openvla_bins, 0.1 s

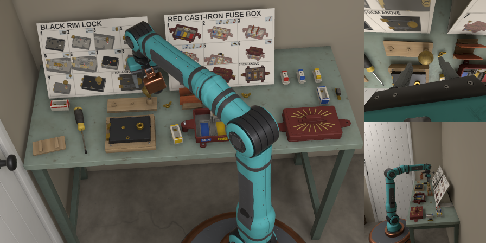R -133 -149 1893, 4 62 78, 95 -26 16, 66. Camera 1521, -4 -62 -78

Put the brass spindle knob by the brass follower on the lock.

128 128 128 128 128 128 153
